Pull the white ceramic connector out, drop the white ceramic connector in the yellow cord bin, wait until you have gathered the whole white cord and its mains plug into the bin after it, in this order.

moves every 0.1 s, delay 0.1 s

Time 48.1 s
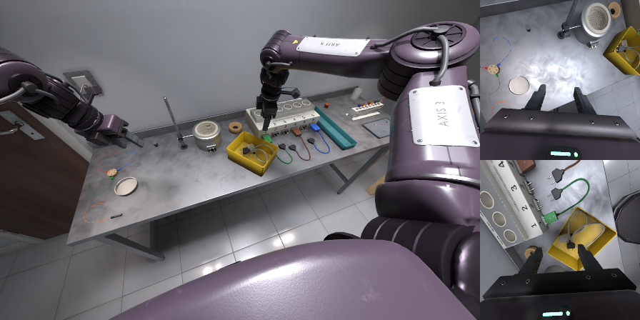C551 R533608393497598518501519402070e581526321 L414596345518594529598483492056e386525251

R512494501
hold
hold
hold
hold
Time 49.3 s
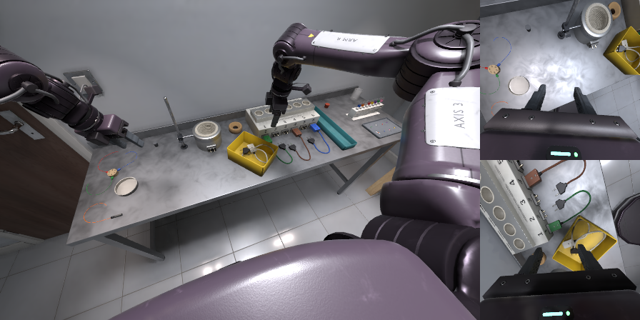C551 R537606393498598520500520402070e583526320 L414596345518594529598483492056e386525251

done
